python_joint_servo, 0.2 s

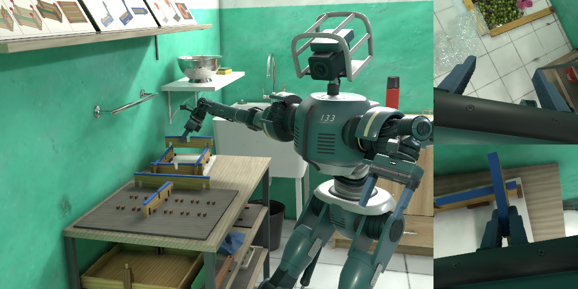R joints 121 121 -90 49 -104 68 -31, 74 -884 104, 39 -42 -82, -71 -70 2, 11. L joints 66 117 -52 135 -83 63 24, 339 415 228, 55 -1 -83, -2 -100 1, 84. Torso joints 315. Base. Camera 1273 1058 681, -57 -78 -26, -80 59 -3
right.servo_j([2.119, 2.110, -1.575, 0.857, -1.807, 1.186, -0.542])
right.gripper.move(0.011)
left.servo_j([1.151, 2.039, -0.901, 2.348, -1.454, 1.095, 0.416])
left.gripper.move(0.084)
torso.move(0.315)
base.move(0.000, 0.000, 0.000)

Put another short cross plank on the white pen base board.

right.servo_j([2.180, 2.117, -1.606, 0.841, -1.838, 1.182, -0.561])
right.gripper.move(0.000)
